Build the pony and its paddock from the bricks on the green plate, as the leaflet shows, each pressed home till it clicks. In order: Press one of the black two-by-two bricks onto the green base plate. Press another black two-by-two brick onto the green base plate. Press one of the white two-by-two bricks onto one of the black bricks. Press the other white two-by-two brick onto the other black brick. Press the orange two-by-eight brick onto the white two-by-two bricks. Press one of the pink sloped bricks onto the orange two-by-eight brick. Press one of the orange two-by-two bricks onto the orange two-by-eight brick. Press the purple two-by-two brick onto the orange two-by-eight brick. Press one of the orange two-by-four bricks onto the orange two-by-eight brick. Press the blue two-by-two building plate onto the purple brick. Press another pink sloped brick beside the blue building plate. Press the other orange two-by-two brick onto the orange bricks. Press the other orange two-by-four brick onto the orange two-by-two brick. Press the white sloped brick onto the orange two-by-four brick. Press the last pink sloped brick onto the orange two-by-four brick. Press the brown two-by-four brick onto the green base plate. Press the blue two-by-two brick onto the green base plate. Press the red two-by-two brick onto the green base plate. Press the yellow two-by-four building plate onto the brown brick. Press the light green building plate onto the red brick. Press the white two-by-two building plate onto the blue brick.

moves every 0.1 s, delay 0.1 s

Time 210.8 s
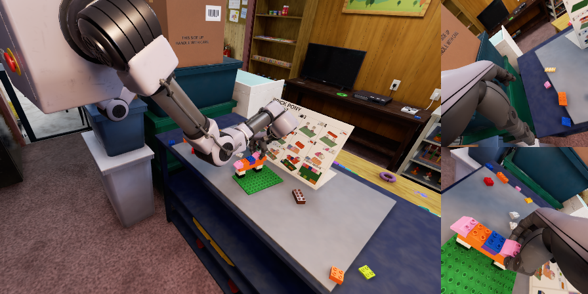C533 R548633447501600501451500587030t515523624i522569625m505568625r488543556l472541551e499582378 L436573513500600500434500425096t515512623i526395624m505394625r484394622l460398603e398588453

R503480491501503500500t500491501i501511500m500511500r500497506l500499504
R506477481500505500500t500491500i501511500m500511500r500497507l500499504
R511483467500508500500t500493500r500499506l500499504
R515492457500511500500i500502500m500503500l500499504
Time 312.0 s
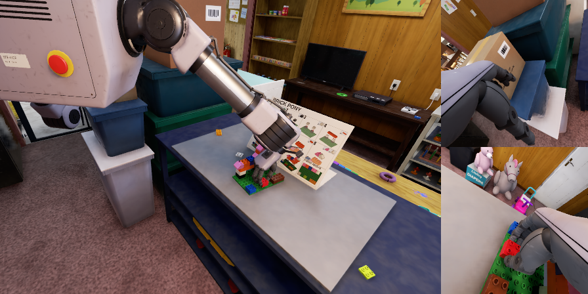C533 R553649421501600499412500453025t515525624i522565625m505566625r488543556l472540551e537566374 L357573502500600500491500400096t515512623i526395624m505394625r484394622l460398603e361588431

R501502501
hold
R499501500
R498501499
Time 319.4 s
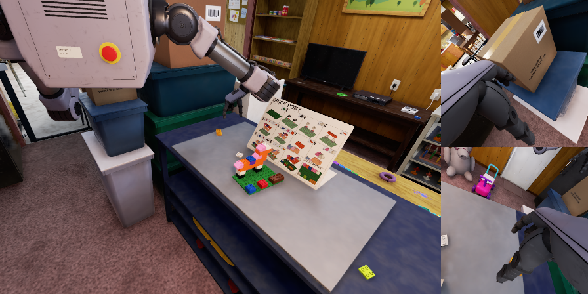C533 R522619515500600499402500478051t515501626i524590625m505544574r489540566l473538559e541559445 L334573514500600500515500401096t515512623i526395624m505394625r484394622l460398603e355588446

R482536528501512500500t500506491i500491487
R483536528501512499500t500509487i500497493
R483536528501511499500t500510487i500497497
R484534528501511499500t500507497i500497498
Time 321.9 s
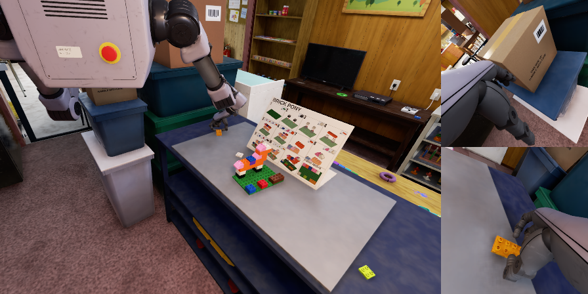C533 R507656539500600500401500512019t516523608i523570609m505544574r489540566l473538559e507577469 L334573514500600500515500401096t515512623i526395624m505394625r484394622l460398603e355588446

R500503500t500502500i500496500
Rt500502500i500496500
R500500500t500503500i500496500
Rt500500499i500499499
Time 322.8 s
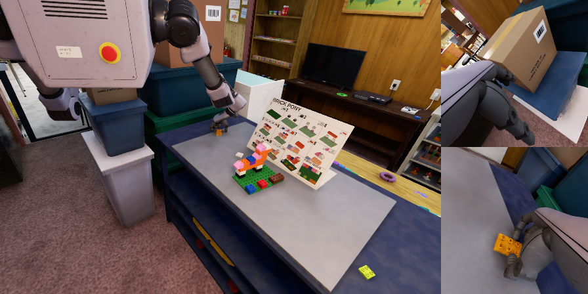C533 R507658539501600500401501512015t516524608i523565609m505544571r489540564l473538558e506577471 L334573514500600500515500401096t515512623i526395624m505394625r484394622l460398603e355588446

hold
hold
R500499500
R500497500
R500493500
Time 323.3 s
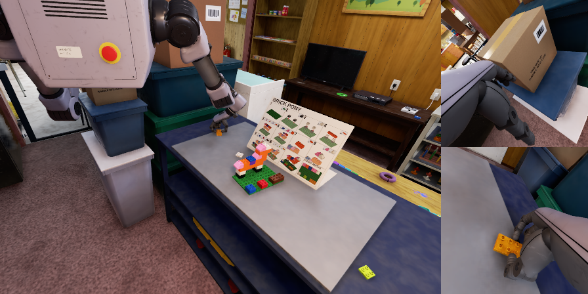C533 R507657539501600500401501512015t516525609i523565610m505544570r489541562l473538557e506577470 L334573514500600500515500401096t515512623i526395624m505394625r484394622l460398603e355588446

R500488500
R500478500
R500468500
R501458500
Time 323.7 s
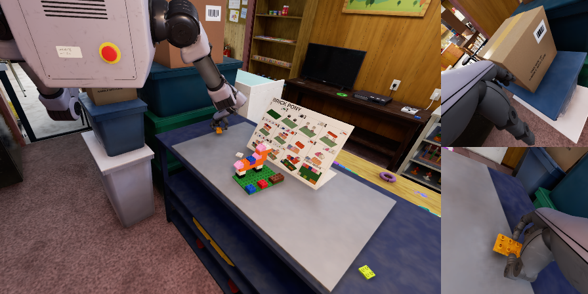C533 R507652539501600500401501512015t516525609i523565610m505544570r489541562l473538557e509578467 L334573514500600500515500401096t515512623i526395624m505394625r484394622l460398603e355588446

R501452500
R500449500500500501500
R500449500
R500449500
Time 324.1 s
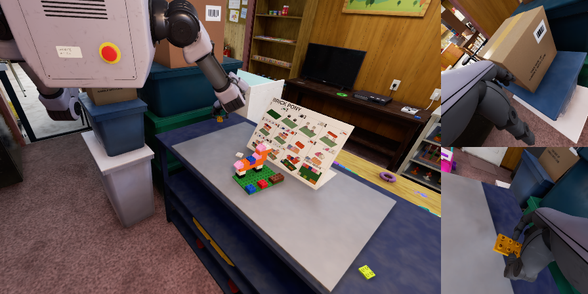C533 R507632539501600500401501512015t516525609i523565610m505544570r489541562l473538557e518576460 L334573514500600500515500401096t515512623i526395624m505394625r484394622l460398603e355588446

R500450500
R500456500
R500468500
R500482501
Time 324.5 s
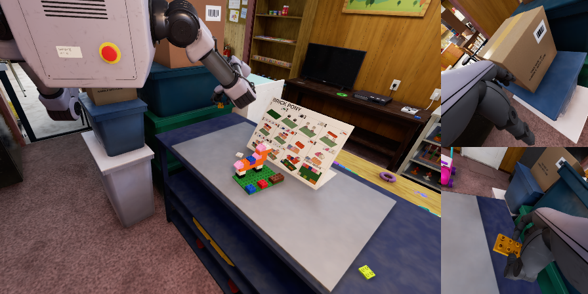C533 R507612538501600500401501512015t516525609i523565610m505544570r489541562l473538557e527570459 L334573514500600500515500401096t515512623i526395624m505394625r484394622l460398603e355588446

hold
R500500500
hold
hold
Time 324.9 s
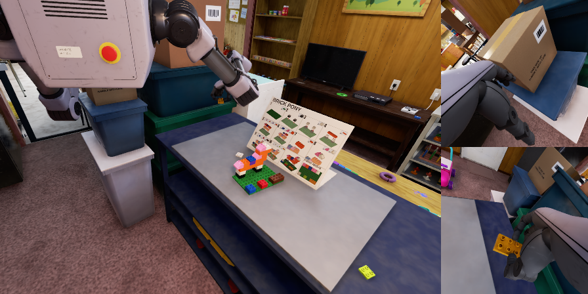C533 R507608539500600500401500512015t516525609i523565610m505544570r489541562l473538557e528568459 L334573514500600500515500401096t515512623i526395624m505394625r484394622l460398603e355588446

hold
B498497496
B492490487
B484479472
B476468458
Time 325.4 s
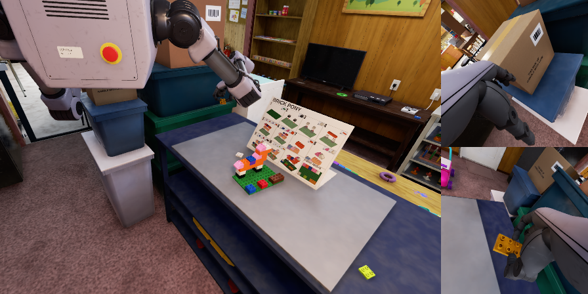C533 R512608535500600500401500514015t516525609i523565610m505544570r489541562l473538557e531568457 L339573515500600500512500401096t515512623i526395624m505394625r484394622l460398603e357588446

B471459447
B465452438
B462450434
B461450433
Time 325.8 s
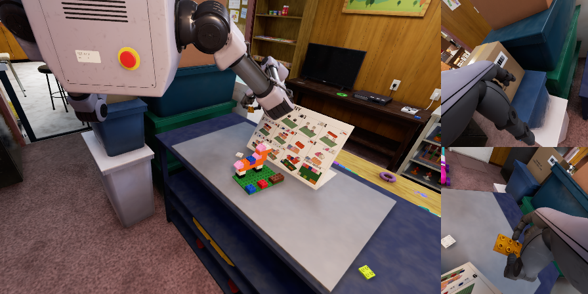C533 R552607507500600500405500530015t516525609i523565610m505544570r489541562l473538557e554568430 L377573516500600500496500400096t515512623i526395624m505394625r484394622l460398603e381588445

B463452436
B466455440
B472463451
B480472463
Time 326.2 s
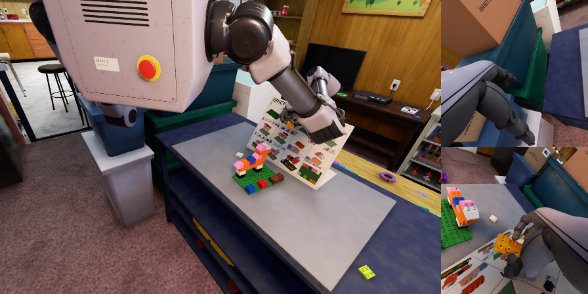C533 R590607468500600500412500547015t516525609i523565610m505544570r489541562l473538557e578568390 L419573508500600500478500403096t515512623i526395624m505394625r484394622l460398603e411588438

B488483477
hold
hold
hold
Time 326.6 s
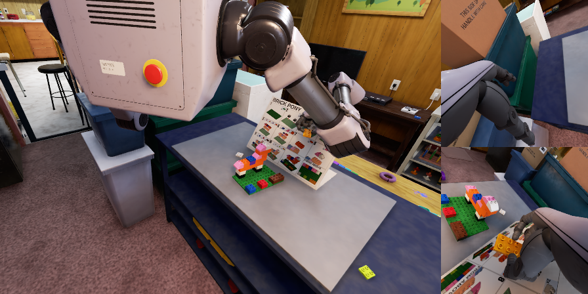C533 R599608454500600500415500552015t516525609i523565610m505544570r489541562l473538557e586568373 L432573504500600500472500404096t515512623i526395624m505394625r484394622l460398603e423588434

hold
hold
hold
R499501500
R497505497500502500500
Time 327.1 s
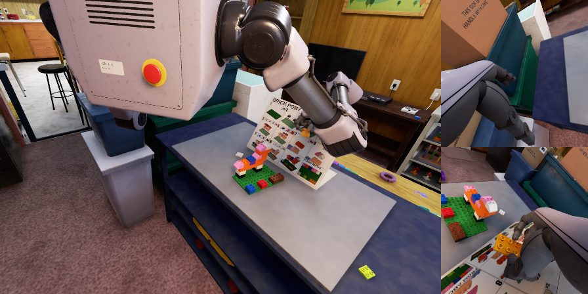C533 R599608455500600500415500552015t516525609i523565610m505544570r489541562l473538557e585568374 L431573505500600500472500404096t515512623i526395624m505394625r484394622l460398603e422588434

R493510494500505500500
R487518490500509500500
R483525486500512500500
R477533482500515500500
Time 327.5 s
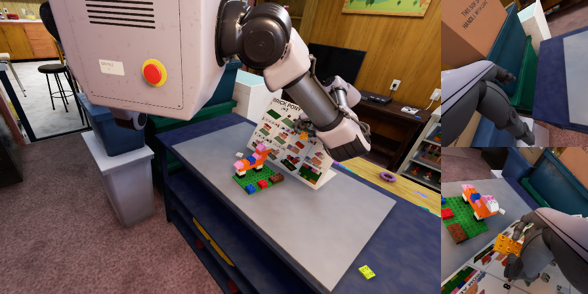C533 R596612453500600500418500558015t516525609i523565610m505544570r489541562l473538557e585569368 L431573505500600500472500404096t515512623i526395624m505394625r484394622l460398603e422588434

R475536480500517500500
R472540478501518500500
R472539478501518500500
R472539478500518500500
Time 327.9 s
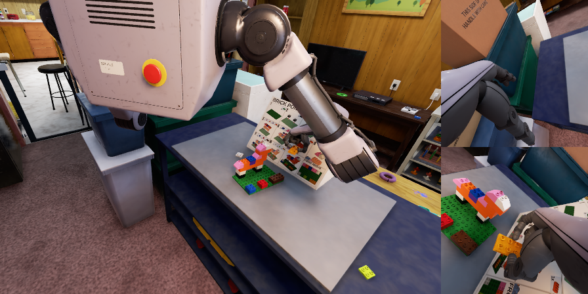C533 R586627444500600500435501576015t516525609i523565610m505544570r489541562l473538557e579572351 L431573505500600500472500404096t515512623i526395624m505394625r484394622l460398603e422588434

R473538479500518500500
R476534482500516500500
R481527485500512500500
R488518490501508500500
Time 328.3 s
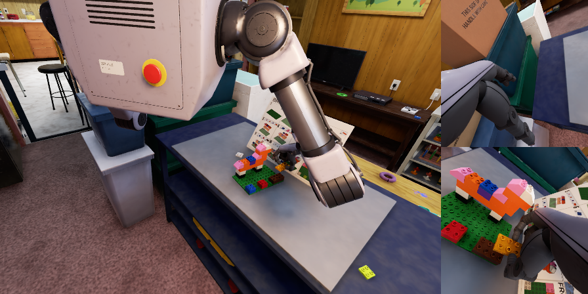C533 R575642435500600499456501590015t516525609i523565610m505544570r489541562l473538557e565579339 L431573505500600500472500404096t515512623i526395624m505394625r484394622l460398603e422588434

R492512494500506500500
R496506497
hold
hold
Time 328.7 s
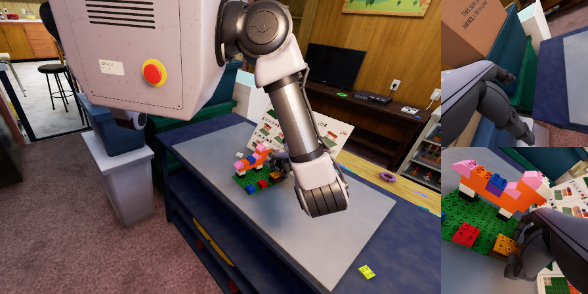C533 R571648432500600500464500593015t516525609i523565610m505544570r489541562l473538557e558582335 L431573505500600500472500404096t515512623i526395624m505394625r484394622l460398603e422588434

hold
hold
hold
R500500501
R500500502
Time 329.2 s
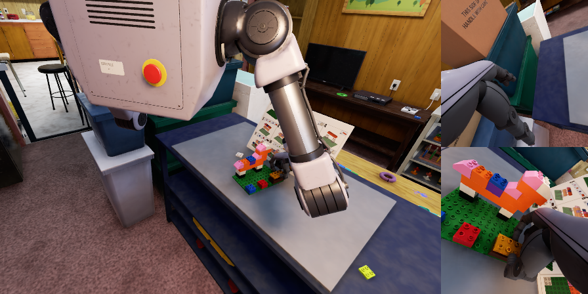C533 R571648432500600499464500593015t516525609i523565610m505544570r489541562l473538557e558582335 L431573505500600500472500404096t515512623i526395624m505394625r484394622l460398603e422588434

hold
hold
hold
R500503500501501500500
R500506500
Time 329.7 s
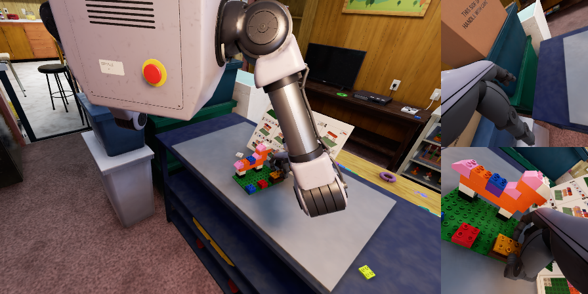C533 R571648433500600499464500593015t516525609i523565610m505544570r489541562l473538557e558582336 L431573505500600500472500404096t515512623i526395624m505394625r484394622l460398603e422588434

R500506499
R500504500
R500502501
hold
